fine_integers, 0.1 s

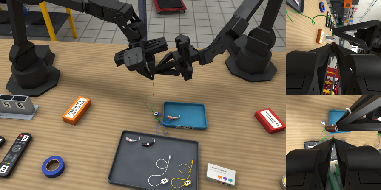R 304 -3 187, 13 34 -93, 7 93 35, 4. L 268 21 184, 18 -96 -22, 1 -23 97, 8. Camera 826 -71 633, -71 6 -71, 9 100 -1
30407,-292,18727,1371,29759,5373,363,26850,2050,18425,17946,1318,1544,765

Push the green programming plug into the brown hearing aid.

30211,-244,18838,1358,29615,5596,0,26850,2050,18425,17946,1318,1544,0
